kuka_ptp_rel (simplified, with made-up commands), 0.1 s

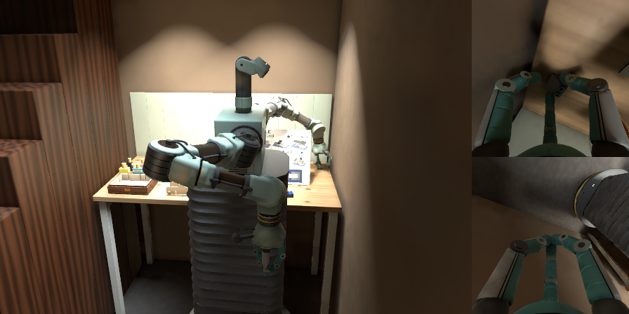R joints 67 124 -82 134 -114 86 84, 149 -517 170, 1 -1 -100, 14 99 -1, 0, tips 0 -7 146, 8 5 146, -6 5 147. L joints 88 79 -123 68 -93 54 -156, 408 682 24, 19 10 -98, -61 -77 -19, 36, tips 0 26 147, 22 -13 147, -23 -14 147. Torso joints 410. Base. Camera 178 -1362 810, -13 93 -34, 99 13 -1

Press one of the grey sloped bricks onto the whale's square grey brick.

L: GRIP(24.3)
L: SET_thumb({thumb_x 0.0, thumb_y -1.4, thumb_z 0.0})
L: SET_index({index_x -1.5, index_y 1.4, index_z -0.2})
L: SET_middle({middle_x 0.6, middle_y 1.5, middle_z 0.0})
